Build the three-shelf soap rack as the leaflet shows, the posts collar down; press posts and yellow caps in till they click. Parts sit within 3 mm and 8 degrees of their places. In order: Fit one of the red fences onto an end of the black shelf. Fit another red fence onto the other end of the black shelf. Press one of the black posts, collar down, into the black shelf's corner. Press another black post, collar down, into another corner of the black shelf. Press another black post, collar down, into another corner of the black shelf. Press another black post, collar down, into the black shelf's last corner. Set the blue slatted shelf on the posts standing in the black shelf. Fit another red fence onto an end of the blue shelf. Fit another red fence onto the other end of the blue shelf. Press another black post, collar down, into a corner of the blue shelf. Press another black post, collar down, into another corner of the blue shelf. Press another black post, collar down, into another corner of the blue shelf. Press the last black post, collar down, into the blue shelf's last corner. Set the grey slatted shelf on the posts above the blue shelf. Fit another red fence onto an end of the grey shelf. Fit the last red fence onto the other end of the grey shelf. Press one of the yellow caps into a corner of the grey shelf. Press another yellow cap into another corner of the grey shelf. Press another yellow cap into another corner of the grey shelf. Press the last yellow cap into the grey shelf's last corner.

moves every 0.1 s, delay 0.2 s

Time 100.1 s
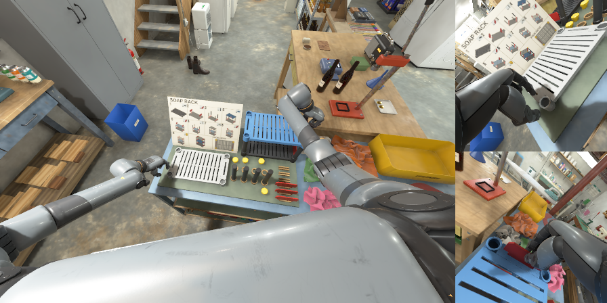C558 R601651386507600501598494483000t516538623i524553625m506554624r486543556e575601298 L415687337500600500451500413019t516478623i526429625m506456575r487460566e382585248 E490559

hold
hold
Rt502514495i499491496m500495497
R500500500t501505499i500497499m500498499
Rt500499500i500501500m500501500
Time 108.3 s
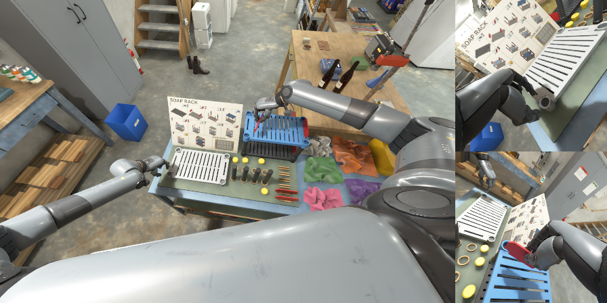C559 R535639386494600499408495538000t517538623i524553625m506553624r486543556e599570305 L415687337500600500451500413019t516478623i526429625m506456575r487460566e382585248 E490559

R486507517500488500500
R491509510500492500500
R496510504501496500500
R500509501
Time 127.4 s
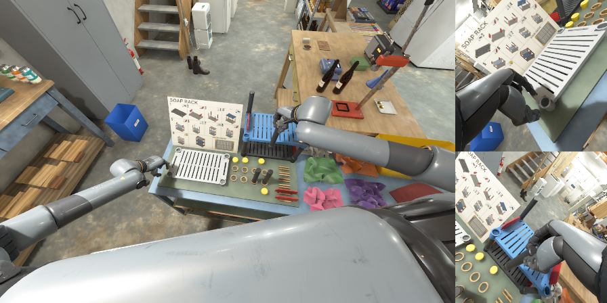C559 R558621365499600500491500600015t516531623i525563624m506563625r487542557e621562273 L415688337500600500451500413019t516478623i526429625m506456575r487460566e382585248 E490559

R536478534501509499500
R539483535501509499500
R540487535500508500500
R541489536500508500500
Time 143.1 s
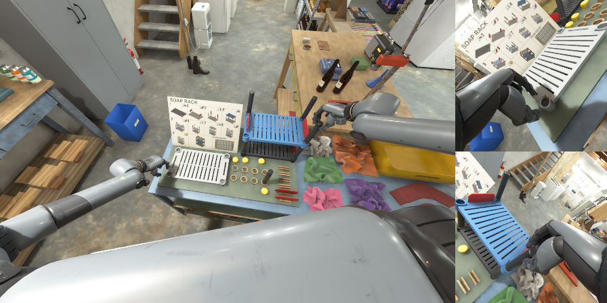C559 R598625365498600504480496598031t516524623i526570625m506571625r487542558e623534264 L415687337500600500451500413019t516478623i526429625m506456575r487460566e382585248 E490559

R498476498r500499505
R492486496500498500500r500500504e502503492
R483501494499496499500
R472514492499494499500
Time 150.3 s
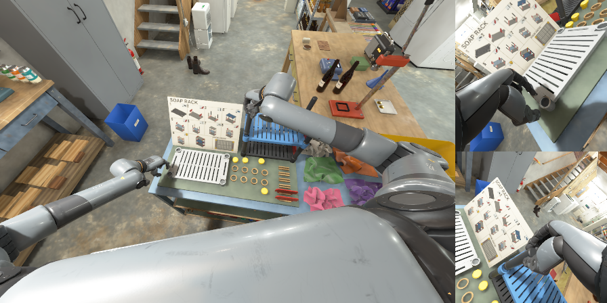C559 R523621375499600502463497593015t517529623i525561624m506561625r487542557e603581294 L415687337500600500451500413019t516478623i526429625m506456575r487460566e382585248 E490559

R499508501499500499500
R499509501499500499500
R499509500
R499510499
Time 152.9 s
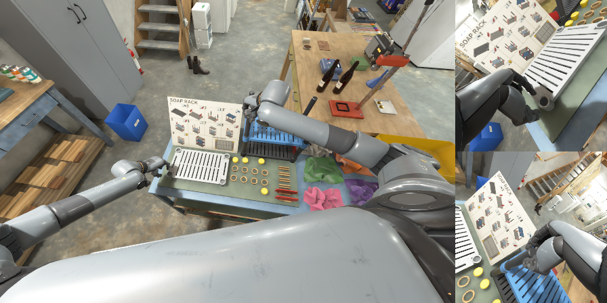C558 R523628376501600501463499593019t516527623i525563625m506563625r487542557e601583294 L415691337500600500451500413019t516478623i526429625m506456575r487460566e383587250 E490559

R500499500t500495500i501506500m500506500r500499501 L500508500
R500494500t501493500i501508500m500510499r500499505 L499505500
R500487499t501496500m500507499r500499505 L500503500
R500479500m500503500r500499506 L500501500
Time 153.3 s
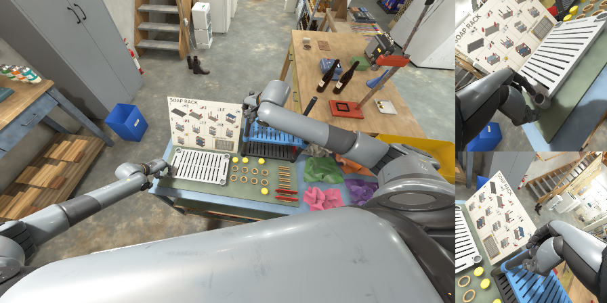C559 R523627375501600500463500593030t516523623i525569625m506570625r487541559e602583294 L415696336500600500451500413019t516478623i526429625m506456575r487460566e385589251 E490559

R498476501500501500500r500499505
R493483501500503500500m500499500
R488495501500506500500r500500502
R479508502499510500500
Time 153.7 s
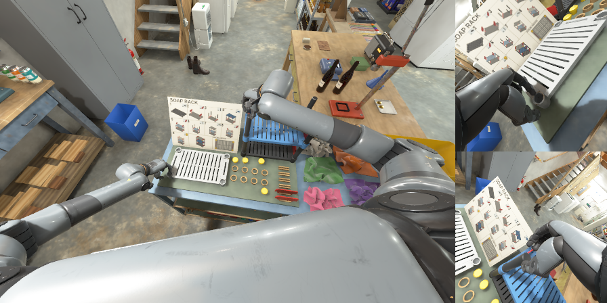C558 R521618376501600501466500594034t517521623i526572625m506572625r487540566e601581297 L415696337500600500451500413019t516478623i526429625m506456575r487460566e385590251 E490559

R471519503499513500500r500500501
R466526503500516500500
R466531502500518500500
R469534501501518500500
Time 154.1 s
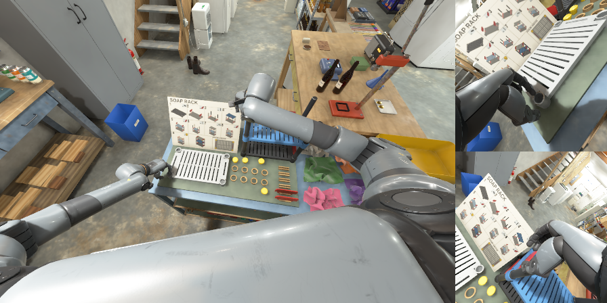C559 R510626377501600499483501599034t517521623i526572625m506572624r487540567e589589302 L415696337500600500451500413019t516478623i526429625m506456575r487460566e385590251 E490559

R473538499501518500500
R479539498500518500500e466516501
R484540498500518500500e469514499
R489542497501518500500e471514495
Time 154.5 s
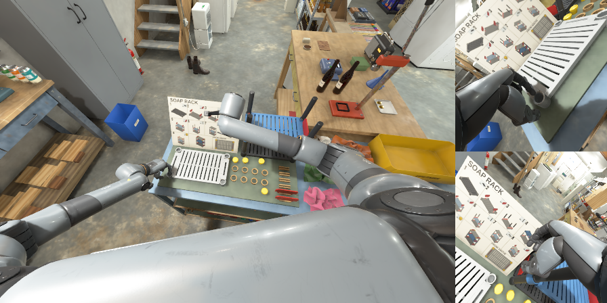C558 R498642377501600499511501599034t517521623i526572625m506572624r487540567e573597304 L415696337500600500451500413019t516478623i526429625m506456575r487460566e386590251 E490559

R493544496500518501500e472514492
R498546495500518501500e474513491
R502549493500518500500e475512490
R506551492500518500500e476511490
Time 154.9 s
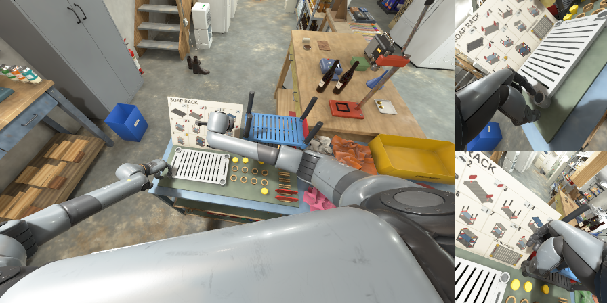C559 R495661375500600498538501592034t517521623i526572625m506572624r487540567e560603301 L415696337500600500451500413019t516478623i526429625m506456575r487460566e386590251 E490559

R509550492500517500500e477509490
R510546493500515500500e479506491
R509539494500512500500
R506530496500509500500
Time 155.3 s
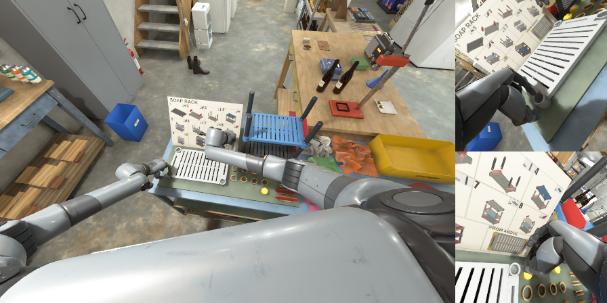C559 R499683372500600498561502579034t517521623i526572625m506572624r487540567e550607297 L415696337500600500451500413019t516478623i526429625m506456575r487460566e386590251 E490559

R504523497500506500500
R502517498501503500500
R501511499
R501507500500500500500
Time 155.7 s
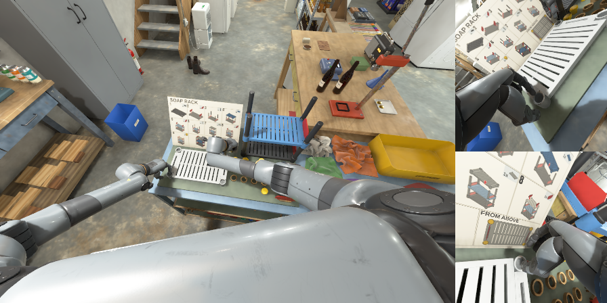C559 R501694371500600498568501573034t517521623i526572625m506572624r487540567e542607295 L415696337500600500451500413019t516478623i526429625m506456575r487460566e386590251 E490559

R500504500
hold
R500500500
hold
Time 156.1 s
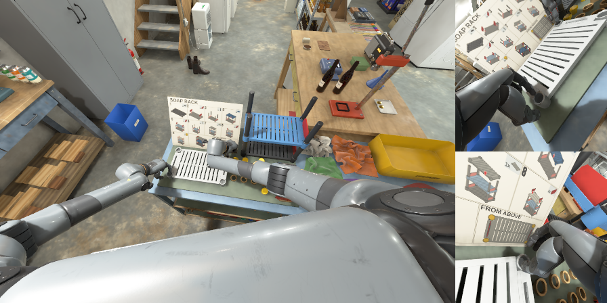C559 R501696371500600498569501573034t517521623i526572625m506572624r487540567e540607295 L415696337500600500451500413019t516478623i526429625m506456575r487460566e386590251 E490559

hold
Le502503497
Le505509491
Le508515487
L501500499e510518485
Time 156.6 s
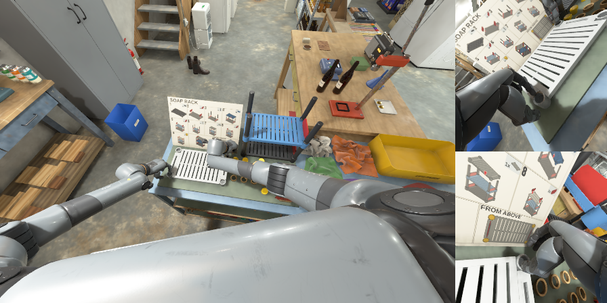C559 R501696371500600498568501573034t517521623i526572625m506572624r487540567e540607295 L415696337500600500451500413019t516478623i526429625m506456575r487460566e387592249 E490559

Le513519484
L500501499e516521484
L500501499e519522485
Le521521486
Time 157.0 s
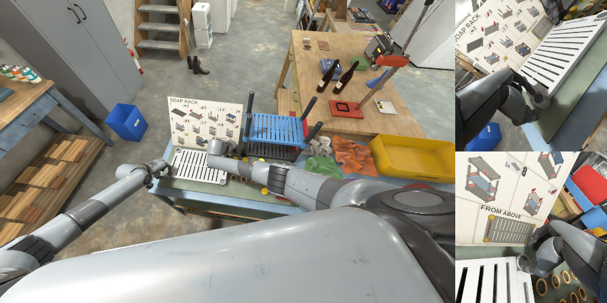C558 R501696371500600499568501573034t517521623i526572625m506572624r487540567e540607295 L415696337500600500451500413019t516478623i526429625m506456575r487460566e392600243 E490559

Le524521488
L500501499499500500500e527521490
Le529520492
L501500499e521514495
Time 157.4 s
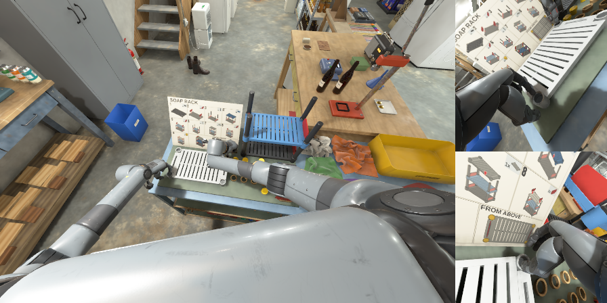C558 R501696371500600498568501573034t517521623i526572625m506572624r487540567e540607295 L415696337500600500451500413019t516478623i526429625m506456575r487460566e402609237 E490559

Le509505498
L500500500
hold
hold
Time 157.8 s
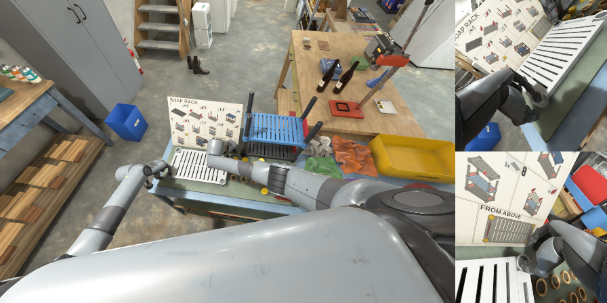C558 R501696371500600498569501573034t517521623i526572625m506572624r487540567e540607295 L415696337499600500451500413019t516478623i526429625m506456575r487460566e408612236 E490559

R500501500t500502500i500497500m500498500 L500500501t501498500i500502500
R501502500500501500500t500507500i499495500m500492500 L500501501501500500500t500493500i499508500
R501503500t500510500i499494500m500490500 L500502501t501498500i500503500
R500503500i499494500m500495500 L500504500t501487497i499513496m500500498r500500499
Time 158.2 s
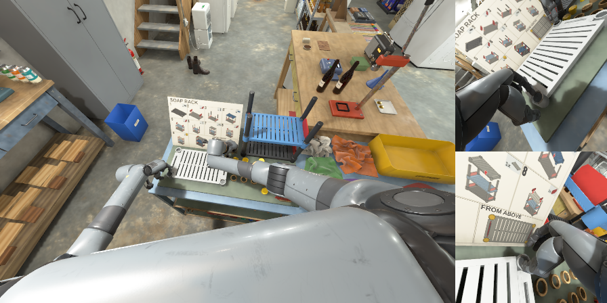C559 R501696371500600499569501572026t517526623i525568625m506567625r487540567e539607295 L415697337500600501451500413012t517474623i525434625m506456575r487460566e408612236 E490559

R499505499t500502500i499494500m500496500 L500506500t500498500i500504500m500500499r500500501
R500507499t500502500 L500507500t500499501m500500501r500500501
R500508500t500504499i500497499m500497499r500500499 L500507500t500501502i500499502m500500501
R500508500t499500500i500499500m500499500r500501500 L500507500t500498501
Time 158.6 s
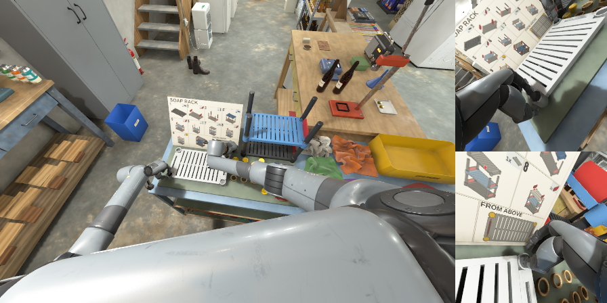C558 R501699371500600498569501572015t517531623i525562625m506562625r487540567e537606294 L415699337500600501451500413006t517470623i525439625m506456574r487460567e409613237 E490559

R499506500t500501500i500498500m500499500r500501500 L500505500t500492498i499509497m500500499r500500499
R501503500t501507498i500496499m500496499r500500498 L500503500t500498500i500501500m500499500r500499500
Rt500500501i500501500m500501500r500499500 Lm500499500r500499500
Li500496501m500500501r500500501
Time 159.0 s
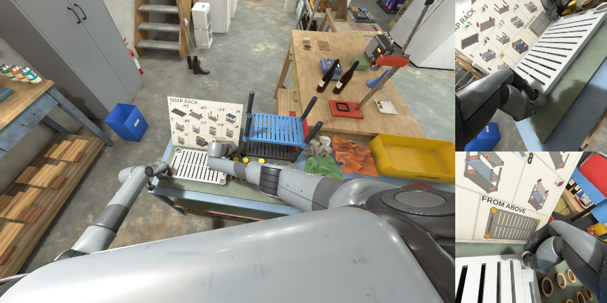C559 R501701371500600499569501572009t517534623i525559624m506560624r487541566e534606294 L415701337500600501451500413000t517465623i524443624m506456575r487460566e409613238 E490559

hold
Rt500499500
Rt500504500i500497500m500498500 Lt500496500i500502500r500500499
R499501500t500506500i500495500m500495500 Lt500494500i500504500m500500499
R500502500i499495500 L500501500t500494500i500504500
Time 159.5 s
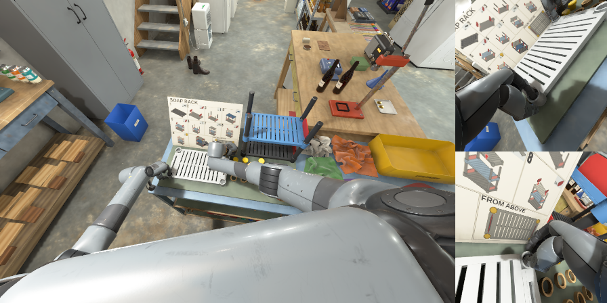C558 R501701371500600499569501572013t517532624i525561625m506562624r487540566e534606294 L415701337500600501451500413003t517467624i525440625m506456576r487460567e409613239 E490559

R500501500t500506500i499494500m500495500 Lt500495500i500505500
Rt500505500i499494500m500495500 Lt500495500i500505500
Rt500502500i500498500m500499500 Lt500499499i500501499
Rt502513495i499493497m500495497r500501499 Lt502486494i499513494m500500499r500500499
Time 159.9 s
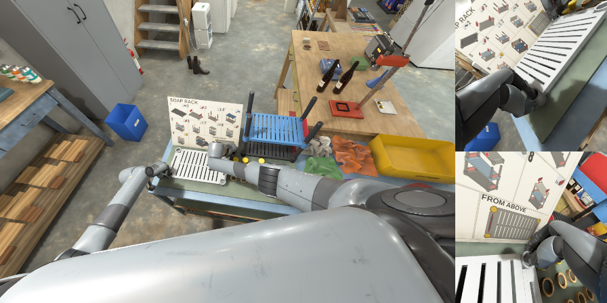C558 R501702371500600499569501572001t517539624i524556625m506556625r487540566e533605294 L415702337500600501451500413000t517461624i524444625m506456575r487460566e409613239 E490559

Rt504526487i499486493m500489493r500500497 Lt504474487i498524486m500500497r500500497
Rt505534481i499482491m500484491 L500500500t505467482i497531481
Rr500500497 Lm500500497r500500497
Ri498481491r500500497 Lt507469484m500500497r500500497
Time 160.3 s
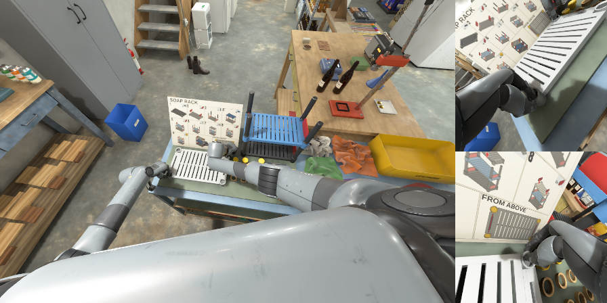C559 R501702371500600499569501572000t516541623i524554625m506555624r487540564e533605294 L415702337500600501451500413000t516458622i524446624m506456573r487460564e409613239 E490559

Rt506532483r500500497 Lm500500497r500500497
Rr500500497 Lm500500497r500500497
hold
Rr500501497 Lm500500497r500499497
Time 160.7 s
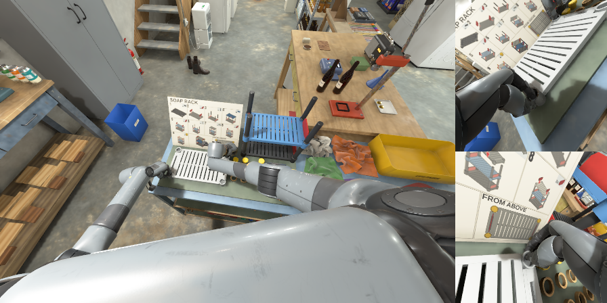C559 R501702371500600499569501572000t516542623i524554625m506555624r487540561e533605294 L415702337500600501452500413000t515457622i524446624m506456569r487460561e409613239 E490559

hold
L500498499t508470484i498531481m500500497
Rr500501499 Lr500499499
hold
